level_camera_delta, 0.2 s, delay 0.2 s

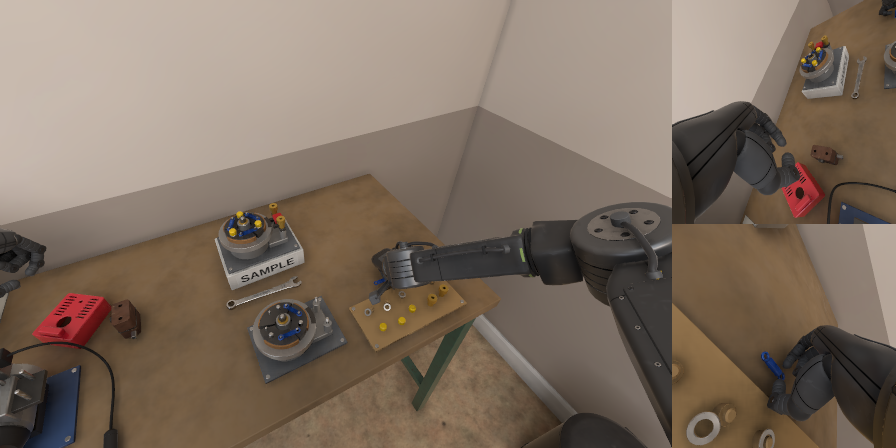R 125 608 459, 28 95 13, -44 1 90, 8, tips 14 24 91, 14 54 92, 5 36 62, -8 34 55, -18 33 50. L -442 363 269, 0 100 0, -28 0 -96, 4, tips 15 -27 91, 15 -51 91, 6 -36 63, -8 -34 55, -18 -33 50. Base. Camera 609, 0 68 73, 100 0 0

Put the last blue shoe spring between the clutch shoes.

R500502499500500500493t501505500i501495500m500500500r500500499l500500500 L500500500500500500501t500500500i500500500m500500500r500500500l500500500 B500500500
